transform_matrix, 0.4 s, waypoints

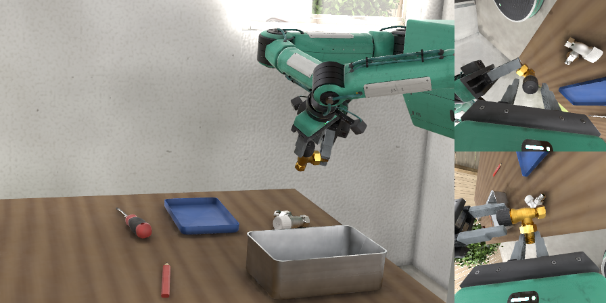R 573 152 143, 45 58 -68, -19 -68 -71, 20. L 631 173 180, -18 -62 -77, 87 26 -41, 48. Camera 1487 1618 558, -40 -88 -24, -91 40 6
right matrix: 0.869 -0.193 0.455 0.573 -0.453 -0.681 0.576 0.152 0.198 -0.707 -0.679 0.143; gripper: 0.020
left matrix: -0.454 0.874 -0.176 0.631 0.742 0.261 -0.617 0.173 -0.493 -0.411 -0.767 0.180; gripper: 0.048

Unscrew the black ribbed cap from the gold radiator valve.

right matrix: 0.869 -0.193 0.455 0.573 -0.452 -0.681 0.576 0.152 0.199 -0.707 -0.679 0.144; gripper: 0.000
left matrix: -0.137 0.976 -0.172 0.631 0.789 0.002 -0.614 0.172 -0.599 -0.220 -0.770 0.179
